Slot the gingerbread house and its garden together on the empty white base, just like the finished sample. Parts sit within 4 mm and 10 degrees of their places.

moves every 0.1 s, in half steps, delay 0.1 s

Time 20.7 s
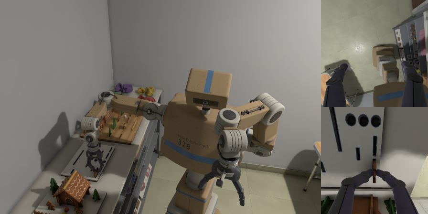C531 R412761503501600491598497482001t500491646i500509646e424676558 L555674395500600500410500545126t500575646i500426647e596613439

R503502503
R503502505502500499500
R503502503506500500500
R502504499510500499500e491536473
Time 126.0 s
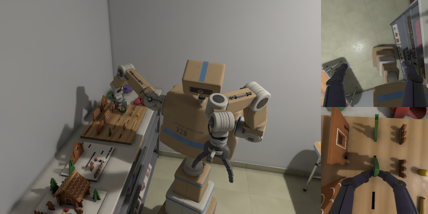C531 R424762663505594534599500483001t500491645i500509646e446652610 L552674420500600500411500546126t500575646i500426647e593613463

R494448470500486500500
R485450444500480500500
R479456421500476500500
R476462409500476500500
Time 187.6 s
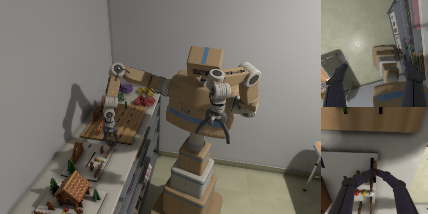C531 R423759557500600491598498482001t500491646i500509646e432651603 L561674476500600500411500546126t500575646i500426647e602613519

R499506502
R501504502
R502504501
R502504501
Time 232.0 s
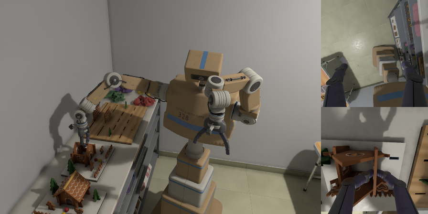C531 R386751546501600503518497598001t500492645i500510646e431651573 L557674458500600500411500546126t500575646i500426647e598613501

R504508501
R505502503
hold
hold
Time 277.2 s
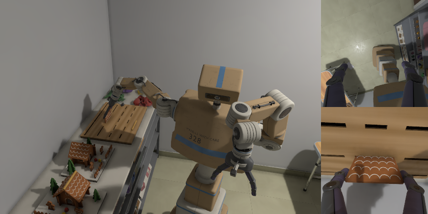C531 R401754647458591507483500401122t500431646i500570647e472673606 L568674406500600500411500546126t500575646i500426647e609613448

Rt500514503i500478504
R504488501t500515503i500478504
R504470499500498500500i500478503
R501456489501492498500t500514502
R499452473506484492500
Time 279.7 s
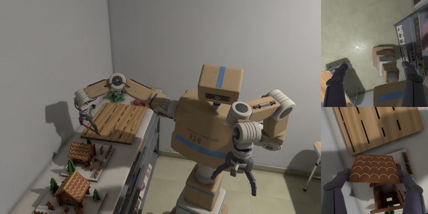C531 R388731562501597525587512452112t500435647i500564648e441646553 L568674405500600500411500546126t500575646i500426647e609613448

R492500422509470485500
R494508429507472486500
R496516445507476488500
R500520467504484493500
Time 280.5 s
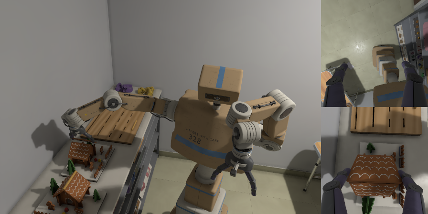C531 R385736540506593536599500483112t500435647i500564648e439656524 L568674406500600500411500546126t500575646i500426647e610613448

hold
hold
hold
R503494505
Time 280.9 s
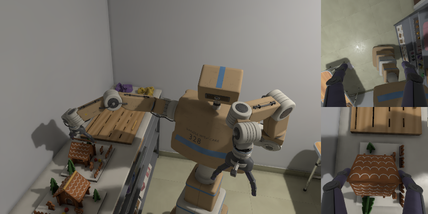C531 R385736540506593536598500483112t500435647i500564648e439656524 L568674405500600500411500546126t500575646i500426647e610613448

hold
hold
hold
R506504498
R506514498
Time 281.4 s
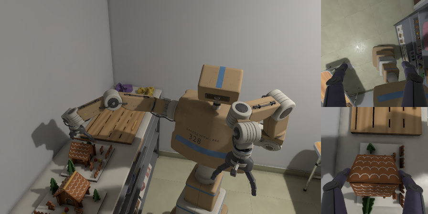C531 R385735540506593536598500483112t500435647i500564648e439656524 L568674406500600500411500546126t500575646i500426647e610613448

R504516501
R504514501
R504510501
R505506503
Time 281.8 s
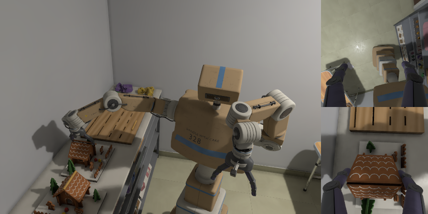C531 R385739540506593536599500483112t500435647i500564648e439658524 L568674406500600500411500546126t500575646i500426647e610613448

R504504501
R504502501
hold
hold
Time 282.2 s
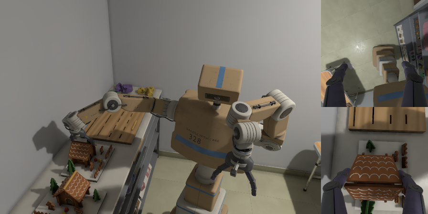C531 R385741540506593536598500482112t500435647i500564648e439659524 L568674406500600500411500546126t500575646i500426647e610613448

Rt500509502i500486502
Rt500503501i500495501
Rt500499500i500501500
Rt500497500i500503500
Rt500495500i500504501
Rt500493500i500506500
Rt500493499
Rt500496499i500503499
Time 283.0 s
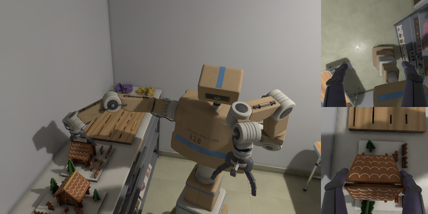C531 R385741540506593536598500483126t500427647i500572648e438659524 L568674406500600500411500546126t500575646i500426647e609613448

Rt500500499
Rt500501500
R504492501
R504478501
R505460503500502500500
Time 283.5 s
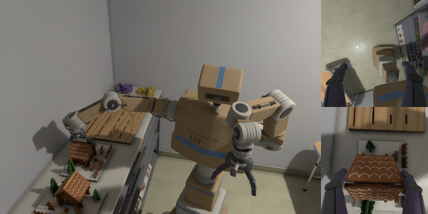C531 R385741540506593536598500483126t500425646i500573647e439659524 L568674406500600500411500546126t500575646i500426647e610613448

R507448504501504502500i500501500
R513444509499508502500
R526458528497516503500
R540478549497526505500
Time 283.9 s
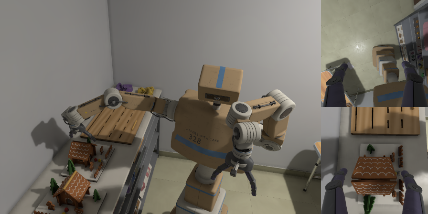C531 R386731540506593535598501480126t500425646i500574647e440653525 L568674405500600500411500546126t500575646i500426647e610613448

R552496565495532505500
R560506571496536507500
R563514572496536507500e514482606
R563518572496536507500e521488602
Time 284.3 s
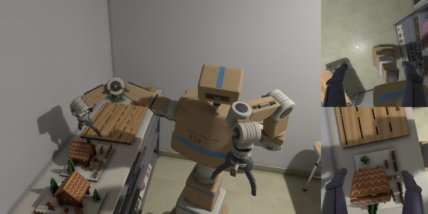C531 R396730553509595530591505458126t500425646i500574647e441644545 L568674406500600500411500546126t500575646i500426647e609613448

R560520569495536505500e526494590
R560524571495536505500e531498587
R560524569496536507500e536500581
R560522569496536507500
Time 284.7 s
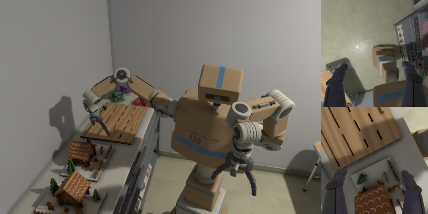C531 R408736568511597523576507435126t500425646i500574647e448642567 L568674406500600500411500546126t500575646i500426647e609613448

R560522571494536508500
R558524571494536508500
R560524571493536506500
R560522571495536505500
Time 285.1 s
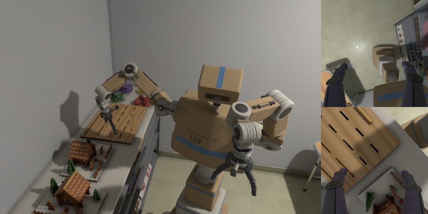C531 R420742584510598515554507416126t500425646i500574647e458641584 L568674406500600500411500546126t500575646i500426647e609613448

R558522570496536507500
R560524569494536508500
R560524569494536508500
R558524571494536508500
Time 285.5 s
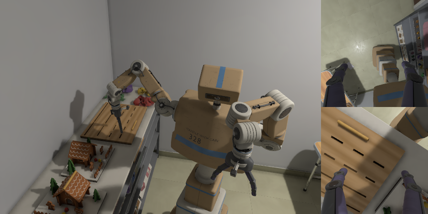C531 R433748599508599508529505404126t500425646i500574647e470642595 L568674406500600500411500546126t500575646i500426647e609613448

R558524570496534507500
R555526568496534507500
R551528561496534507500
R545526552495528505500
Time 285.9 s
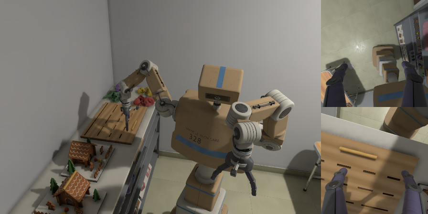C531 R445754614504600502501502400126t500425646i500574647e483645604 L568674406500600500411500546126t500575646i500426647e609614448

R533524537497522505500e518514512
R521520523499514504500
R511508511501508502500
R505500503
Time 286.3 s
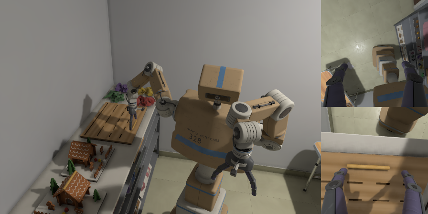C531 R452760623500600499484499401126t500425646i500574647e488649608 L568674406500600500411500546126t500575646i500426647e609614448

hold
hold
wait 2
R501498498
R499498498
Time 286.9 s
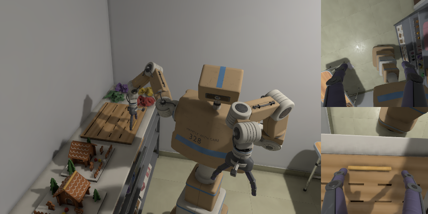C531 R452761623500600499483499401126t500425646i500574647e489650608 L568674406500600500411500546126t500575646i500426647e609614448

hold
R502496499
hold
hold
R504498507
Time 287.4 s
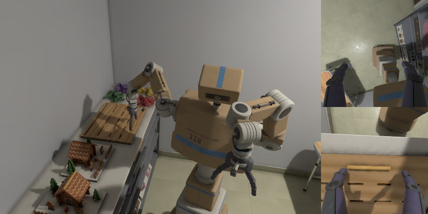C531 R452761623500600499483499401126t500425646i500574647e489650608 L568674406500600500411500546126t500575646i500426647e609614448

R506498515
R507496517500498500500
R506496515
hold
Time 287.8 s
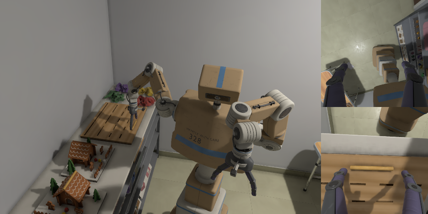C531 R452761625500600499484499401126t500425646i500574647e489650608 L568674406500600500411500546126t500575646i500426647e609614448

R503498503
hold
hold
R502508499
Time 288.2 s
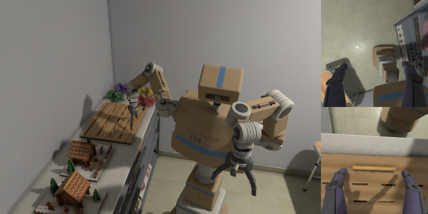C531 R453761626500600499484499401126t500425646i500574647e489650608 L568674406500600500411500546126t500575646i500426647e609614448

R502518499
R502520501
R502518501
R502510499
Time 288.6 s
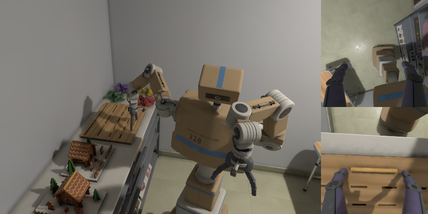C531 R453764626500600499484499401126t500425646i500574647e488653609 L568674406500600500411500546126t500575646i500426647e609614448

hold
hold
hold
Rt500506500i500495500
hold
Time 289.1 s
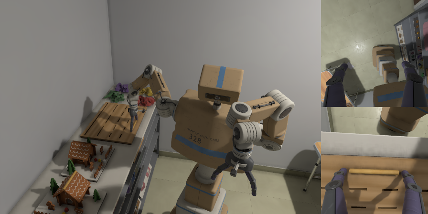C531 R453766626500600499484499401126t500425646i500574647e487654609 L568674406500600500411500546126t500575646i500426647e609614448

hold
Rt500504500i500497499
Rt500504500i500496499
hold
Rt500500501i500499500
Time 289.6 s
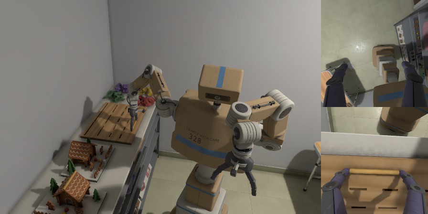C531 R453766626500600499484499401118t500433646i500567646e487654609 L568674406500600500411500546126t500575646i500426647e609614448

Rt500503501i500494502
R502488499498498501500t500503502i500492503
R501474498498496501500t500505501i500491502
R492460486500488500500t500505501
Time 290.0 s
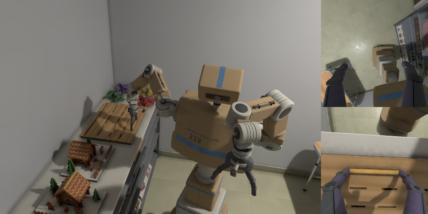C531 R452764626500600498485498401116t500433646i500565647e488653609 L568674406500600500411500546126t500575646i500426647e609614448

R476452465500478500500i500494501
R463452448500470500500
R452454434500466500500
R448462429498464501500
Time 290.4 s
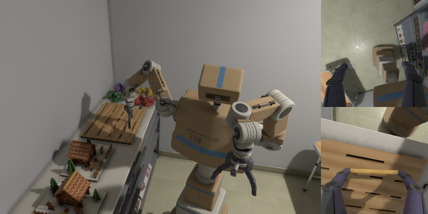C531 R446755618500600499503499400113t500434647i500564647e485645605 L568674406500600500411500546126t500575646i500426647e609613448

R445466426498462501500
R445468426498464501500
R445470426498464501500t500504501i500493501
R447472425498464501500
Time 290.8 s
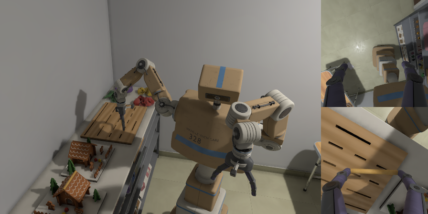C531 R433748601501600499530499405112t500435647i500564647e477640598 L568674406500600500411500546126t500575646i500426647e609613448

R448472427500464500500
R445472426500464500500t500505501
R446472428498464501500
R445472426499464502500
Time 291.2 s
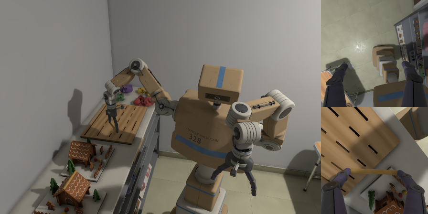C531 R421742584502600499556499417110t500435647i500563647e467637590 L568674406500600500411500546126t500575646i500426647e609613448

R447472425499464502500
R446472423498464501500
R445472426500464500500
R446472428500464500500
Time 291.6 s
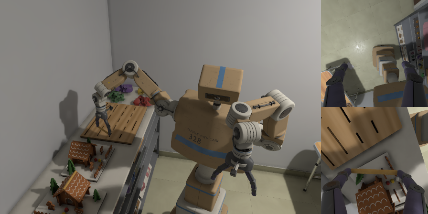C531 R409736567502600499576498435109t500436647i500562647e458637580 L568674406500600500411500546126t500575646i500426647e609613448

R445470426499464502500
R448472427499466502500
R447474425498464501500
R448478427498466501500
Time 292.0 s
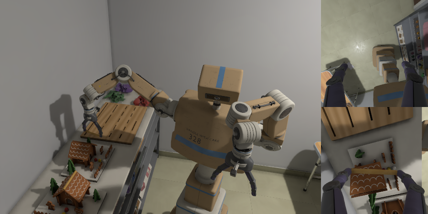C531 R398731553502600500590498455109t500437647i500562647e449637565 L568674406500600500411500546126t500575646i500426647e609613448

R452484434501470502500t500504500i500494501
R464492450501474502500
R477500467499482502500
R487502483499490502500
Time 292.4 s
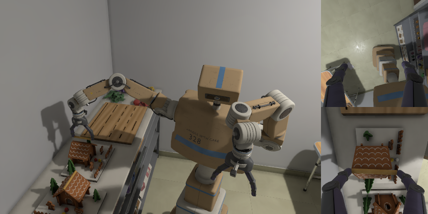C531 R386729537502600501598498480108t500437647i500562647e443641547 L568674405500600500411500546126t500575646i500426647e609613448

Ri500493501
hold
hold
Rt500505501
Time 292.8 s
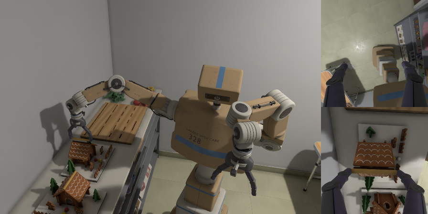C531 R385729535502600500598499483107t500437646i500561647e442642545 L568674406500600500411500546126t500575646i500426647e609613448

hold
R505496503
R507496502
hold
hold
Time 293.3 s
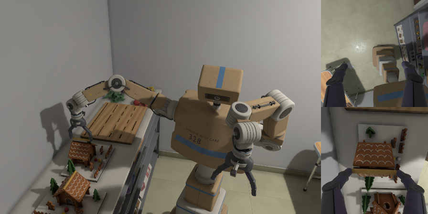C531 R385729535501600500598499483106t500438647i500561647e443642545 L568674406500600500411500546126t500575646i500426647e609613448

hold
R502504501
R504510499499498502500
R504514499
R504514501
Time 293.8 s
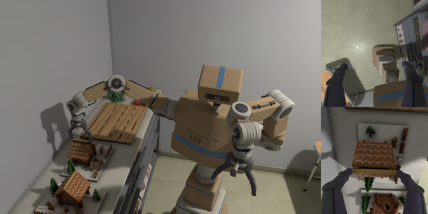C531 R385731535501600500599499483105t500439647i500560647e442643546 L568674406500600500411500546126t500575646i500426647e609613448

R504512501500500500500
R502506501
R502502501
R504498501
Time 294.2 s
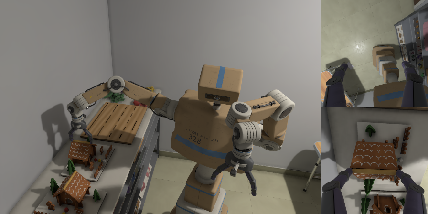C531 R385734535501600500599499483105t500439647i500560647e442644546 L568674406500600500411500546126t500575646i500426647e609613448

hold
hold
Rt500503500
Rt500501500i500498500
Rt500499500i500501500
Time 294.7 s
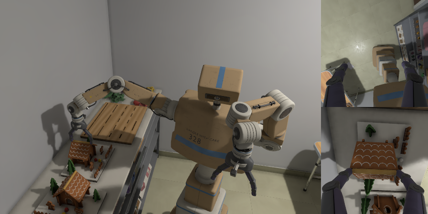C531 R385734535501600500599499483104t500439647i500560647e441644546 L568674406500600500411500546126t500575646i500426647e609613448

Rt500497500i500504500
Rt500495500i500506500
Rt500488500i500512500
hold
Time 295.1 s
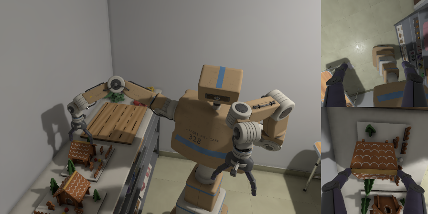C531 R385734535501600500599499483111t500436647i500564647e441644546 L568674406500600500411500546126t500575646i500426647e609613448

hold
hold
hold
hold
hold
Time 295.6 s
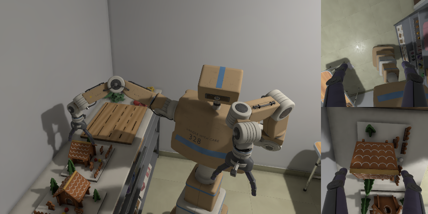C531 R385734535501600500599499483126t500425647i500574647e441644546 L568674406500600500411500546126t500575646i500426647e609613448

R504492501
R504478501
R508462500
R524446496
R548436493
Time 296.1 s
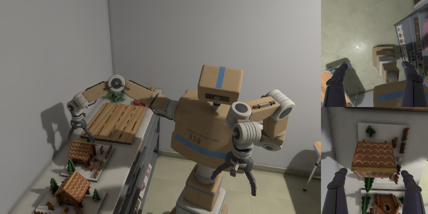C531 R385731535501600500599499483126t500425647i500574647e443642546 L568674406500600500411500546126t500575646i500426647e609613448

R572436489i500500499
R588444487
R597452485
R599460484i500501500e541468545
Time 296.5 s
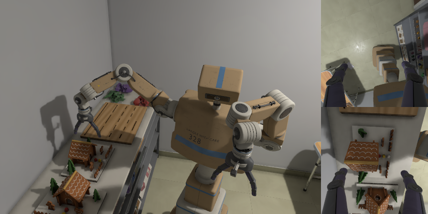C531 R399718532500600499599500483126t500425647i500573647e452629554 L568674406500600500411500546126t500575646i500426647e609613448

R590468487e525490547
R579476487e514506544
R560490490e500514533
R540502494e494514518
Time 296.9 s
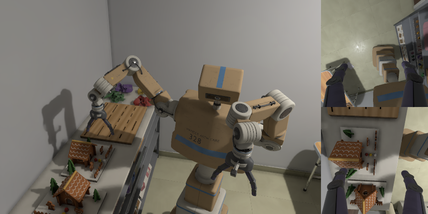C531 R418711529499600499599500483126t500425647i500574647e460625566 L568674406500600500411500546126t500575646i500426647e609613448

R522504496
hold
hold
R504496501
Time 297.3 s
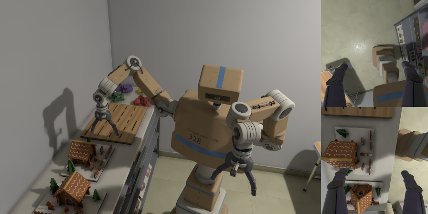C531 R423712528500600500599500483126t500425647i500574647e460627569 L568674406500600500411500546126t500575646i500426647e609613448

hold
hold
hold
hold
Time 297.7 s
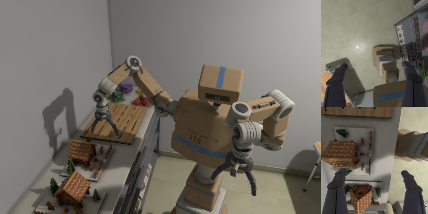C531 R423712528501600500599499483126t500425647i500574647e460627569 L568674406500600500411500546126t500575646i500426647e609613448

hold
hold
hold
hold
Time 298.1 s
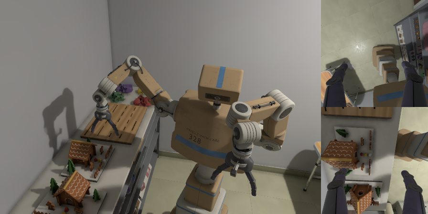C531 R423712528501600500599499483126t500425647i500574647e460627569 L568674406500600500411500546126t500575646i500426647e609613448

done
